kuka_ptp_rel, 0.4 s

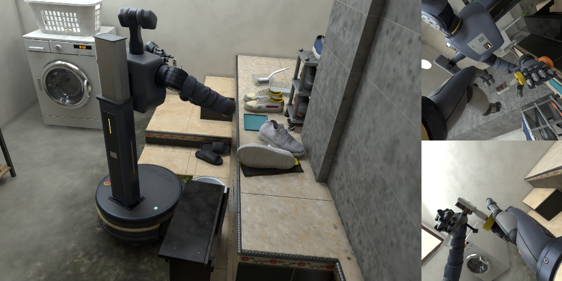R joints 50 38 -88 122 120 35 17, 429 84 854, 2 99 12, 99 -3 12, 0, tips 67 96 77, 21 47 90, 5 41 84, -11 40 79, -29 45 72. L joints 42 37 -22 97 142 -92 -147, 442 106 955, 16 -99 -2, 99 16 -2, 50, tips 15 -14 124, 23 -79 125, 6 -79 125, -10 -40 66, -22 -39 60. Torso joints 507. Base. Camera -1088 -1095 1564, 74 42 -53, 52 -85 6

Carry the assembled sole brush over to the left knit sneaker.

SET_base({forward 0.0, left 0.0, turn_left 2.59})
